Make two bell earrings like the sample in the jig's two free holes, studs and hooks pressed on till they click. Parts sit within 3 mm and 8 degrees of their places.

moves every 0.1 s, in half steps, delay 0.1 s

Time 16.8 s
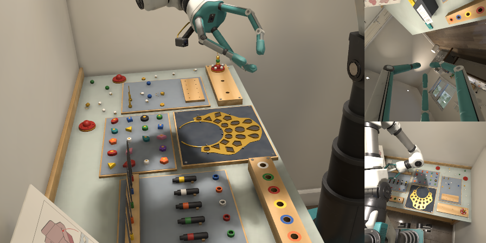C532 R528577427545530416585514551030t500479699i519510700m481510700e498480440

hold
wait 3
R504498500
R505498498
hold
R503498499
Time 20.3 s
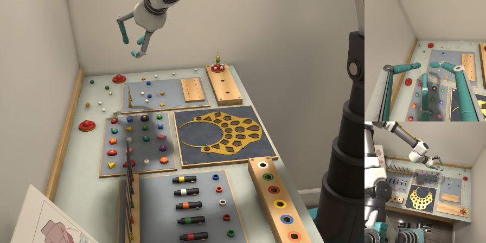C532 R465602532470567568579557478030t500479699i519510700m481510700e502482429

R573470554505588519500
R577480534498586521500
R573490512492584520500e499516480
R565498494487578521500e500516478
R555508477480574522500e500518478
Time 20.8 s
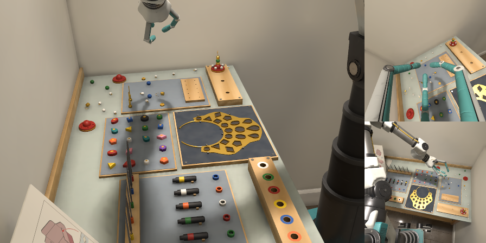C532 R482600537504567574545564438030t500479699i519510700m481510700e502484426

R543514464475568524500e499518482
R529518456472564525500e498518484
R512518449472558527500e498516484
R499516445471552529500e497516486
R486514445469546528500e497516486
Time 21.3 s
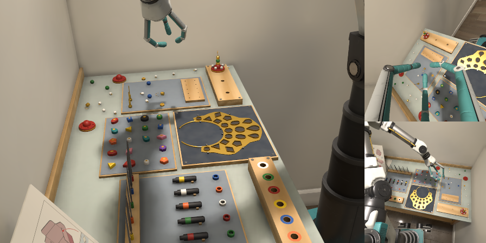C532 R487605526519582554502554416030t500479699i519510700m481510700e503485423

R479512446469540528500e496516488
R471508449471534529500e497514490
R467506454473528528500e497512492
R465502458476524527500e499510493
R467498465479520524500e498510495
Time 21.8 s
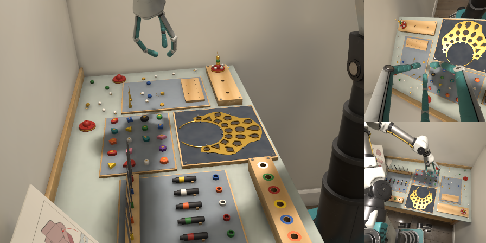C532 R481607516513593535476537410030t500479699i519510700m481510700e503487421

R469496470483516521500e498508495
R475494477486512518500e497508497
R481496484488508513500e496506498
R487496488492506510500e496506500
hold
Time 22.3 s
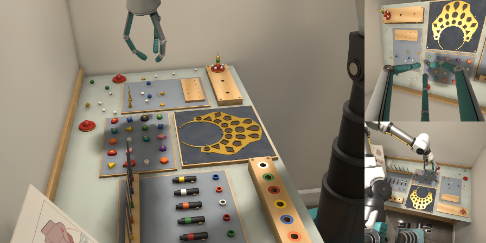C532 R474607510504597524464524410030t500479699i519510700m481510700e503487420

hold
hold
R502498501
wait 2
R491512516497500501500t500503500i496498500m504498500
R478530532496498500500t500504500i495498500m505498500
